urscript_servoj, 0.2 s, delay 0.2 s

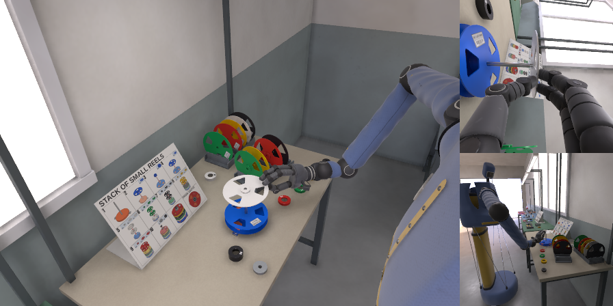R joints 61 71 -123 109 50 23 64, 646 -301 171, 63 77 7, -4 -5 100, 0, tips 0 -9 176, 15 10 178, -15 10 178. Torso joints 840. Base. Camera 208 611 1040, 45 -68 -58, -85 -52 -4
servoj([1.0658, 1.2452, -2.1390, 1.9071, 0.8765, 0.4003, 1.1122])
rq_move(255)
set_thumb([0.000, -0.009, 0.176])
set_index([0.015, 0.010, 0.178])
set_middle([-0.015, 0.010, 0.178])
set_torso([0.840])
set_base([0.000, 0.000, 0.0000])

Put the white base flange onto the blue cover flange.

servoj([1.0605, 1.2419, -2.1381, 1.9027, 0.8817, 0.4018, 1.1128])
set_thumb([0.000, -0.012, 0.175])
set_index([0.015, 0.012, 0.177])
set_middle([-0.015, 0.012, 0.177])
